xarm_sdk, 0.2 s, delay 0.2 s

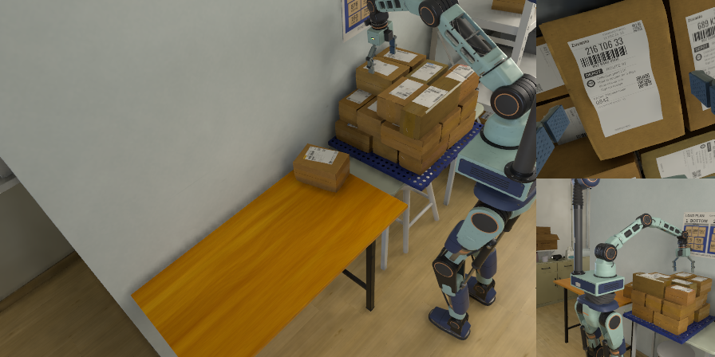R 649 -203 1055, 1 -14 -99, -1 -99 14, 138. Base. Camera -329 1184 2027, 60 -41 -68, -67 -72 -16
arm.set_servo_cartesian([648.8, -202.5, 1054.9, 171.8, -0.4, -0.5])
arm.set_gripper_position(850)
base.move(0.0, 0.0, 0.0)

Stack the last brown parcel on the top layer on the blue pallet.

arm.set_servo_cartesian([633.0, -137.0, 1068.4, 173.1, -0.3, 1.8])
base.move(0.0, 0.1, 0.0)
